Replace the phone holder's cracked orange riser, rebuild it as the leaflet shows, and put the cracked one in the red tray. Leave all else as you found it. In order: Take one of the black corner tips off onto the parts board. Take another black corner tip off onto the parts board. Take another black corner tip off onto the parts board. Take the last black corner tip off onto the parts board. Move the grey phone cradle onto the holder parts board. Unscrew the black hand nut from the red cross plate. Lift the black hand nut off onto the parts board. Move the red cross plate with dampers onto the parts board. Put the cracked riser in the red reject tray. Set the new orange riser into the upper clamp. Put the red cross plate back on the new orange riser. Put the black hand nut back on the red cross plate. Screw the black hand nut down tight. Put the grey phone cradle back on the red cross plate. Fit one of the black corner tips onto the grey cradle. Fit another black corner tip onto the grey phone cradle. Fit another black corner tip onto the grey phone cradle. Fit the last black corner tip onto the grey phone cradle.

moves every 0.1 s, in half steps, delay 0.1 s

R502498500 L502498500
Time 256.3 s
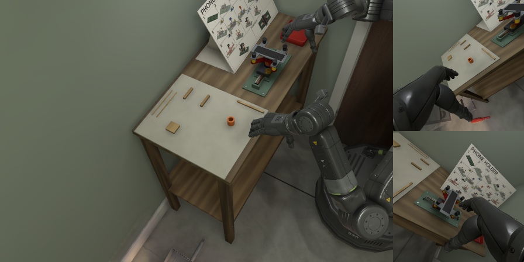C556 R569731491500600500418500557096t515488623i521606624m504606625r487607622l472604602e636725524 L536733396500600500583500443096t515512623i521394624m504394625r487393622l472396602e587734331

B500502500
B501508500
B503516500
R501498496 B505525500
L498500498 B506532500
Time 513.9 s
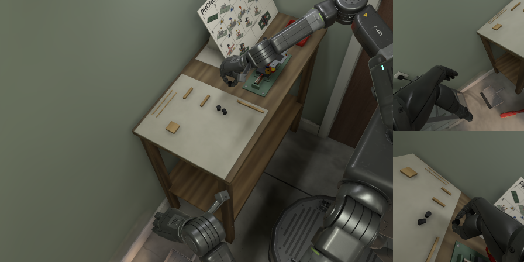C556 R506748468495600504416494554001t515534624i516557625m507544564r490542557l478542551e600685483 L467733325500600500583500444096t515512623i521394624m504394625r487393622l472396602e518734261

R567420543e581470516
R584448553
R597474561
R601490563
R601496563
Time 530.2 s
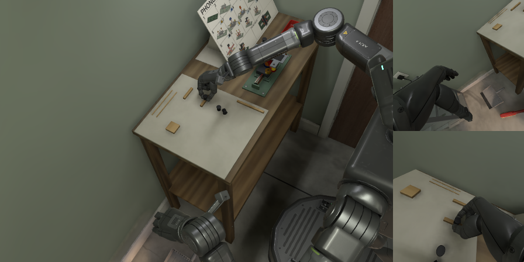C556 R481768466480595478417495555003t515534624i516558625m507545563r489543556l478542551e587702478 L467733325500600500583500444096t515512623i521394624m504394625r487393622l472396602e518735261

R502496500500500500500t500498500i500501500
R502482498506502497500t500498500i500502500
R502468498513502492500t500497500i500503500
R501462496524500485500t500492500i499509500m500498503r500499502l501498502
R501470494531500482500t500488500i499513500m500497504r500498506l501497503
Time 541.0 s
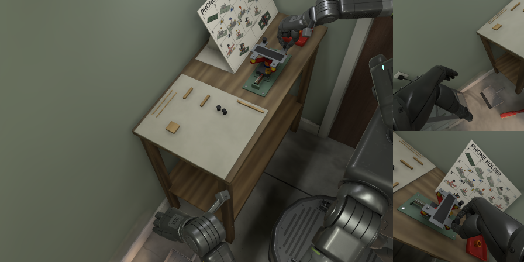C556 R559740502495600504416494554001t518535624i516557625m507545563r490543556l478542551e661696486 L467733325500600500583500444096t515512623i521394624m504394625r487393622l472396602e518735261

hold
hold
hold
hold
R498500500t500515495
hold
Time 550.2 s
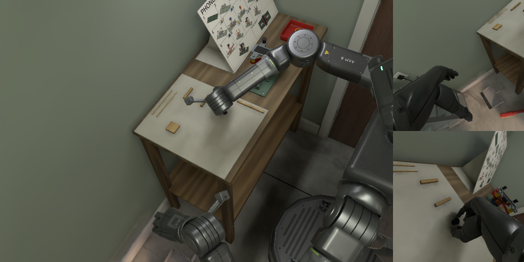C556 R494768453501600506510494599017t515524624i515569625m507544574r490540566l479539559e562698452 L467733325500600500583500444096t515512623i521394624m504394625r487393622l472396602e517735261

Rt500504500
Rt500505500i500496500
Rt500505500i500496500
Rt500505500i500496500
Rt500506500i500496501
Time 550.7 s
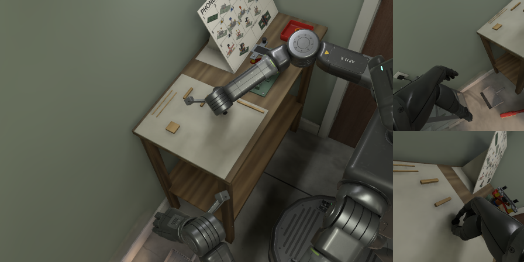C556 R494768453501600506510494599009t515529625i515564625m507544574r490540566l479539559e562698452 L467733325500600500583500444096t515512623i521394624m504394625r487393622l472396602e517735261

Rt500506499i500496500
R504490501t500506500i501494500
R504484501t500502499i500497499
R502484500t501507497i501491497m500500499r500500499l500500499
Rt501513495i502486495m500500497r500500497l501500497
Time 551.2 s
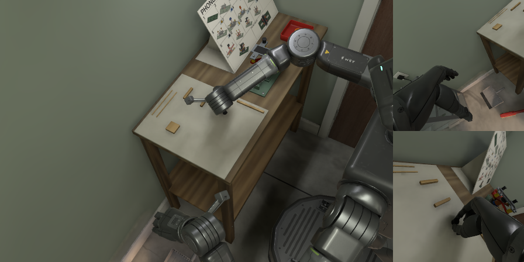C556 R494767453501600506510494599003t515534625i515560626m507544574r490540566l479539559e562697452 L466733325500600500583500444096t515512623i521394624m504394625r487393622l472396602e517735261

Rt502512496i502489496
Rt501507498i501494498m500500497r500500497l501501497
Rm500500497r500500497
Rm500500497l500500498
Rm500500497r500500497l500500498
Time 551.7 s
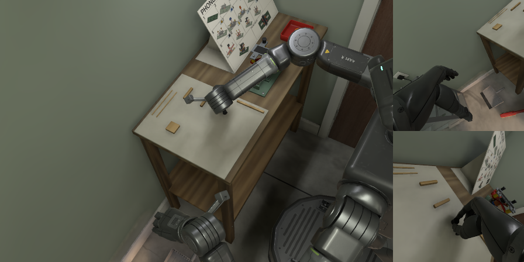C556 R494767453501600506510494599001t515535624i516558625m507544569r490540561l479540555e562697452 L467733325500600500583500444096t515512623i521394624m504394625r487393622l472396602e517735261

hold
Rm500500497r500501498l500501498
R502502500t501505499i501495499
R502510500t501504499i501496499r500502499l500501500
R504512501m500500501r500501501l500500501
Ri500496499
Rm500500502l501500501
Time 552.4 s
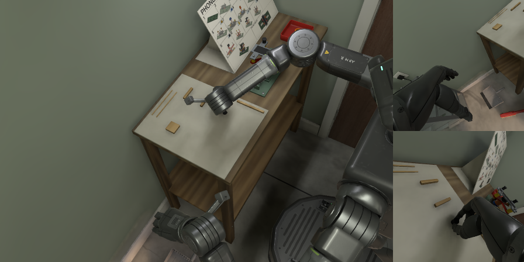C556 R494768453501600506510494599002t515534624i516559626m507544566r490542558l478541553e562698452 L467733325500600500583500444096t515512623i521394624m504394625r487393622l472396602e517735261

R502498500r500500501
hold
hold
Rt500503500i500497499
Rt500501500i500499500
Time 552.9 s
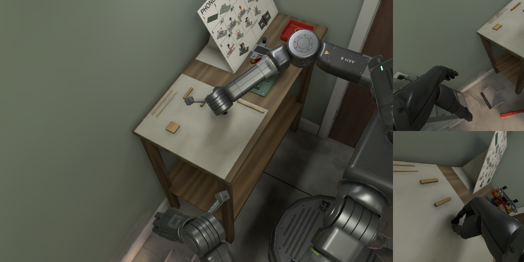C556 R494769453501600506510494599002t515534624i516559626m507544567r490542560l479541554e562698452 L467733325500600500583500444096t515512623i521394624m504394625r487393622l472396602e517735261

R500498502t500499500i500501500
Rt500498500i500501500
R498498502t500498500i500502500
R498498500t501497500i500503500
Rt500494500i499506500m500500501r500500501l500500501
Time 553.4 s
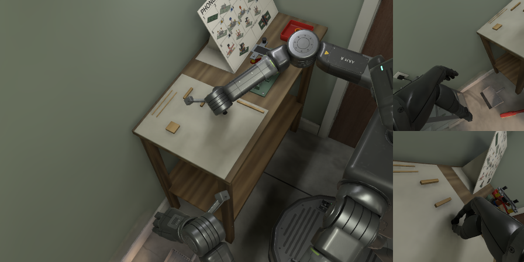C556 R494769453501600506510494599005t515533624i516561626m507544568r490542560l479541554e562698452 L467733325500600500583500444096t515512623i521394624m504394625r487393622l472396602e517735261

Rt500493500m500500502r500499503l500499502
Rt500494500i500503500r500498503l500498503
Rt500495500m499500502r500499503l500499504
Rt500496500i500500499m499500502l500499502
Rm500500502r500500502l500500502
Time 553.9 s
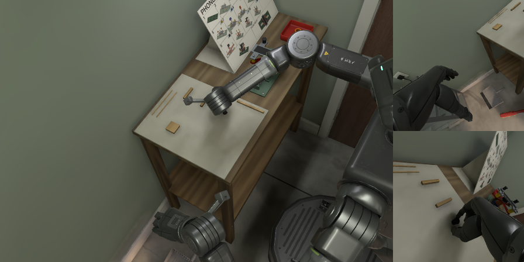C556 R493769453501600506510494599014t515526624i515566626m507544570r490540563l479539557e562699452 L467733325500600500583500444096t515512623i521394624m504394625r487393622l472396602e517735261

Rm500500502r500500502
Rm500500502
Rt500500501
Rm500500502
R502498500
R500498500t500501500
R500496502
R500496502
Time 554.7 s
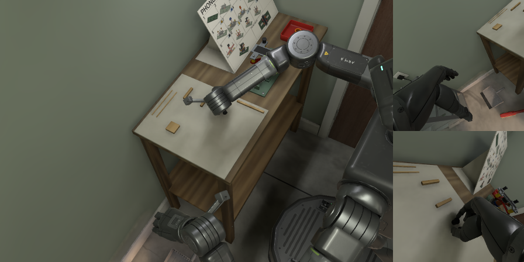C556 R493768453501600506510494599015t515525625i515566625m506544574r490540566l479539559e562699451 L467733325500600500583500444096t515512623i521394624m504394625r487393622l472396602e517735261

Rt501502500
Rt500502500
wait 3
R502498500t500505500i500496500
hold
Rt500505500i500496500
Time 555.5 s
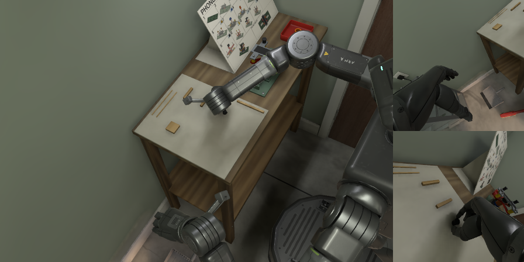C556 R493768453501600506510494599011t515529625i515566625m506544574r490540566l479539559e561699451 L467733325500600500583500444096t515512623i521394624m504394625r487393622l472396602e517735261

Rt500505500i500496500
Rt500505500i500496500
Rt500501500i500499500
Rt501506498i501495498m500500499r500500499
R502496500t501512496i502489496m500500497r500500497l501500498
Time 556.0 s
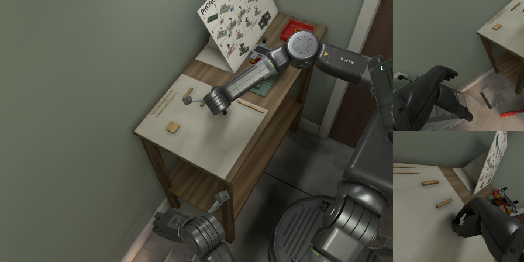C556 R493768453501600506510494599004t515534625i515562626m506544574r490540566l479539559e561699451 L467733325500600500583500444096t515512623i521394624m504394625r487393622l472396602e517735261

R502490500t501516494i502485495e501490496
R502484500i502486495m500500497r500500497l501500497e501486496
R502484500m500500497r500500497
Rm500500497r500500497l501500497
Ri502486495m500500497r500500497
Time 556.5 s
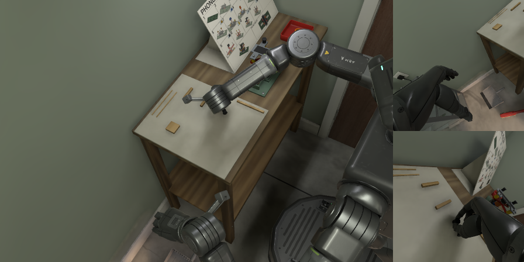C556 R493766453501600506510494599000t515537624i516560625m507544570r490540562l479539556e562697451 L467733325500600500583500444096t515512623i521394624m504394625r487393622l472396602e518734261

Rm500500497r500500497l500500498
R504498501
Rt502513495m500500497r499501498l500501498
hold
Rm500500497
Rt502513496r500501499l500501499
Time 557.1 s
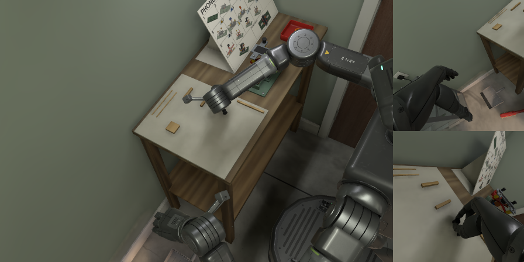C556 R493766453501600506510494599000t515537624i516560625m507545565r490541558l479540552e562697451 L467733325500600500583500444096t515512623i521394624m504394625r487393622l472396602e518734261

R502484500
R504460502
R511428509r500501499l500501499
R520402521
R528390532500498500500e537432529
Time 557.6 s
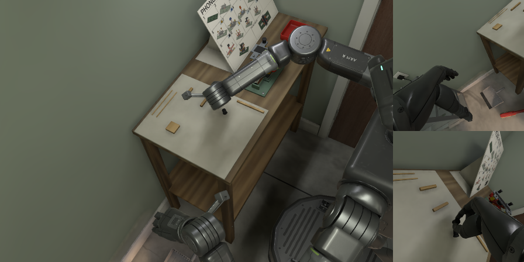C556 R493760454501600506510494599001t515536624i516559625m507545563r490542556l478541551e563693452 L466733325500600500583500444096t515512623i521394624m504394625r487393622l472396602e518735261

R535388541500492500500e548426536
R543404546500482500500
R546432552498470500500
R546458554498462500500
R546478552500458500500
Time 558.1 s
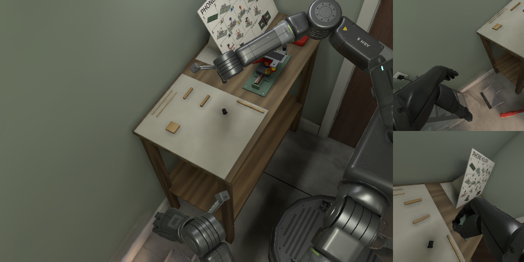C556 R501736463500600506499494600001t515536624i516559625m507545563r490542556l478542551e576678463 L467733325500600500583500443096t515512623i521394624m504394625r487393622l472396602e518735261

R544492548500458500500
R543496546500460500500e578492550
R541498545500460500500
R541498545500458500500
R543498546500458500500
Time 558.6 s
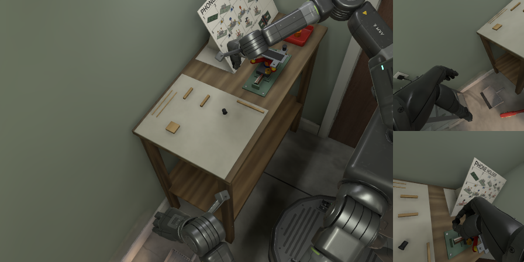C556 R511734475498600506465494593001t515536624i516559625m507545563r490542556l478542551e595675477 L467733325500600500583500443096t515512623i521394624m504394625r487393622l472396602e518735261

R542498548500458500500
R542498548500458500500
R541498545500460500500
R541502545500460502500
R542510548498458502500e582522519
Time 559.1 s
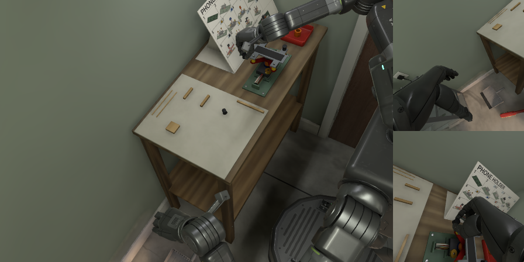C556 R521734486497600505434494575001t515536624i516559625m507545563r490542556l478542551e616680486 L467733325500600500583500444096t515512623i521394624m504394625r487393622l472396602e518735261

R541520545498462500500e571528515
R534530537500472500500e551528511
R521532523500482500500e529526508
R511518511e518508502
Re502502500
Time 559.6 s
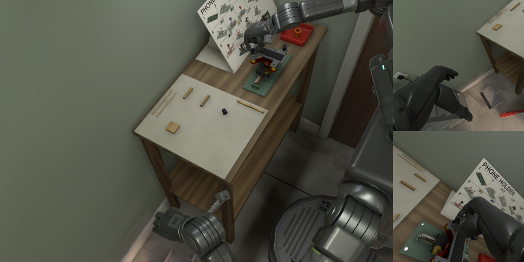C556 R529739496495600503417494555001t515536624i516559625m507545563r490542556l478542551e630686490 L467733325500600500583500444096t515512623i521394624m504394625r487393622l472396602e518735261

hold
hold
hold
Rt503515495r499501500
hold
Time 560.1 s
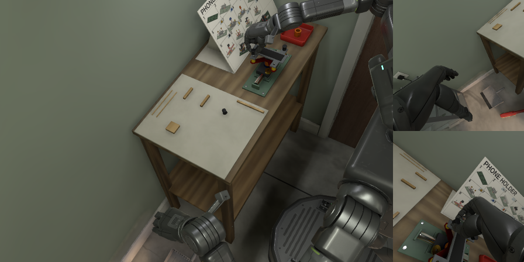C556 R529740496495600503416494554001t515536624i516560625m507545563r490542556l478542551e631687490 L467733325500600500583500444096t515512623i521394624m504394625r487393622l472396602e518735261

hold
hold
hold
R500498500
hold
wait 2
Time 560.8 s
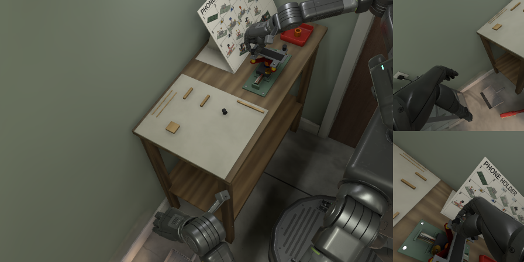C556 R529740496495600503416494554002t516535624i516560625m507545563r489543556l478542551e631687490 L467733325500600500583500444096t515512623i521394624m504394625r487393622l472396602e518735261

R504504499
R506508499
R506512499
R504508501
R504506501
hold
